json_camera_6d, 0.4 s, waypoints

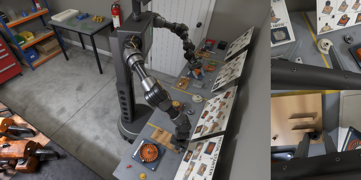R 290 403 1099, 6 71 70, 89 28 -36, 32. L 561 -124 1386, 40 91 -13, -89 35 -27, 66. Base. Camera 1100, -6 -70 -71
{"right": {"position": [0.290, 0.403, 1.099], "rotation": [0.449, -0.649, 0.614, 0.892, 0.281, -0.355], "gripper": 0.032}, "left": {"position": [0.561, -0.124, 1.386], "rotation": [0.204, -0.225, -0.953, -0.894, 0.354, -0.275], "gripper": 0.066}, "base": [0.000, 0.000, 0.000]}

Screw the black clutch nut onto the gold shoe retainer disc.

{"right": {"position": [0.290, 0.404, 1.099], "rotation": [0.449, -0.649, 0.614, 0.892, 0.280, -0.356], "gripper": 0.003}, "left": {"position": [0.561, -0.124, 1.386], "rotation": [0.204, -0.225, -0.953, -0.894, 0.354, -0.275], "gripper": 0.066}, "base": [0.000, 0.000, 0.000]}
